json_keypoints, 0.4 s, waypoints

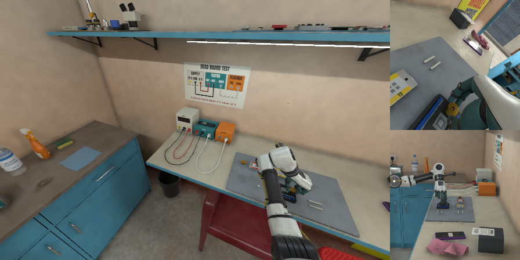R 505 -426 50, 0 0 -100, -18 -98 0, 21, tips 11 30 124, 25 64 125, 6 66 126, -10 43 55, -22 42 51. Base. Camera 86 -1 653, 82 4 -57, 4 -100 0
{"arm": {"points": [504.0, -425.9, 170.4, 508.2, -406.4, 50.4, 501.0, -446.4, 50.5], "thumb": [10.8, 29.5, 123.9], "index": [25.0, 63.9, 125.2], "middle": [6.0, 66.4, 125.7], "ring": [-9.8, 42.7, 55.4], "little": [-22.1, 42.2, 50.6]}, "base": [0.0, 0.0, 0.000]}

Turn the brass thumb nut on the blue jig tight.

{"arm": {"points": [502.8, -425.0, 171.0, 499.4, -401.5, 50.9, 506.0, -449.3, 51.1], "thumb": [10.3, 26.1, 123.7], "index": [23.8, 68.0, 125.2], "middle": [6.6, 69.7, 125.5], "ring": [-10.0, 42.1, 56.1], "little": [-21.7, 42.2, 50.5]}}
